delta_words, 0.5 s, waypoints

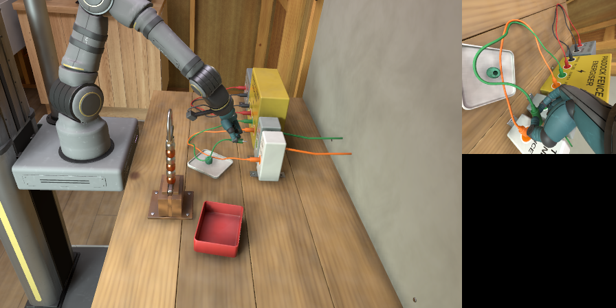R 68 551 826, 46 79 -40, 23 33 92, 4, tips 15 26 91, 15 48 92, 6 38 53. Base. Camera 644, 5 58 81, 100 -8 0

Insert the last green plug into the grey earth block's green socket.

R right 22 down 46 away 53 tipaway 19 ccw 16 tipleft 5 close 4t501512494i503489493m500499501 B500500500
